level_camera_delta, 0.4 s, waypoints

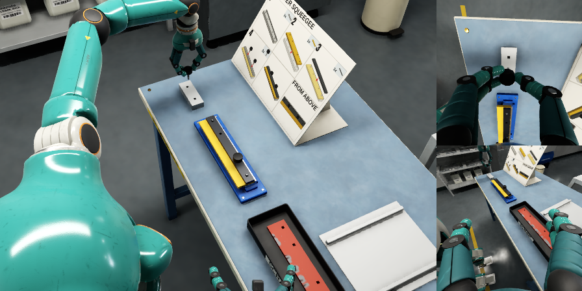R 70 877 401, 5 45 89, 100 -2 -4, 126, tips 0 -75 146, 12 74 147, -12 74 147. L -86 1009 1135, -2 100 1, 91 1 42, 17, tips 0 16 145, 12 -16 146, -12 -20 146. Base. Camera 1120, 0 77 63, 100 -1 0

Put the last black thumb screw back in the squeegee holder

R500500500 L530491436501419499486t500482492i500515494m500514495
